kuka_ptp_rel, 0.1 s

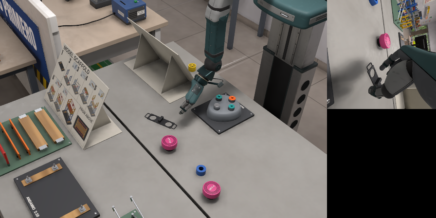R joints -1 81 100 -46 -41, 570 -6 75, 25 -40 -88, 84 54 0, 31, tips 15 15 124, 15 78 126, 6 44 74. Torso joints 923. Base. Camera 1430 1074 1269, -43 -62 -66, -82 57 0

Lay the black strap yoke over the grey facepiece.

PTP_REL {A1 1.06, A2 0.75, A3 -4.16, A4 3.75, A5 0.66}
GRIP(30.8)
